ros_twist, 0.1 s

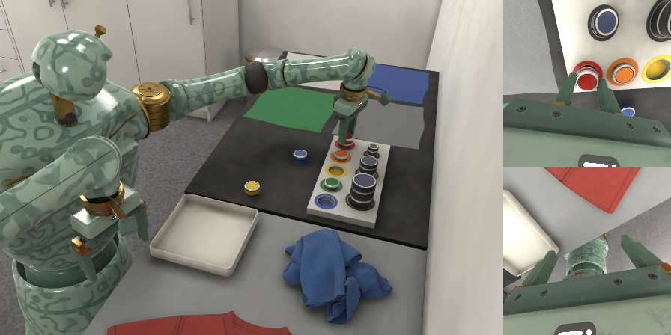R 451 -112 913, 0 0 -100, 0 -100 0, 110. L 549 601 830, -1 0 -100, 0 -100 0, 37. Base. Camera 994 -426 1553, -48 63 -61, 80 60 0

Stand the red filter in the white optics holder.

right_twist: {linear: {x: 0.000, y: 0.000, z: 0.000}, angular: {x: 0.00, y: 0.00, z: 0.00}}
right_gripper: {position: 0.110}
left_twist: {linear: {x: 0.000, y: -0.002, z: -0.005}, angular: {x: 0.00, y: 0.00, z: 0.00}}
left_gripper: {position: 0.034}
cmd_vel: {linear: {x: 0.000, y: 0.000}, angular: {z: 0.00}}
